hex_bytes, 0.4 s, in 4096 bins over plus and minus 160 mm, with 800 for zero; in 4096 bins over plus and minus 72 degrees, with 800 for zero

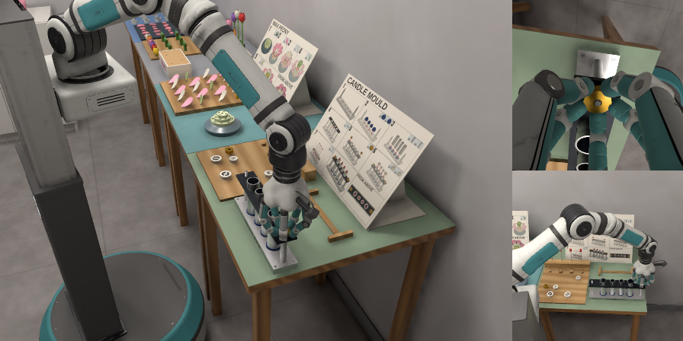R 62 689 772, 0 100 0, -91 0 42, 22, tips 0 -19 147, 18 -6 147, 11 15 146, -11 16 147, -18 -6 146. Camera 799, 0 56 83, 100 0 0

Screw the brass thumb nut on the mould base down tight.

7FB8047AF7FD8017C6D9080077783C89E7C084F83E8878437B88AE85B75A7D4851
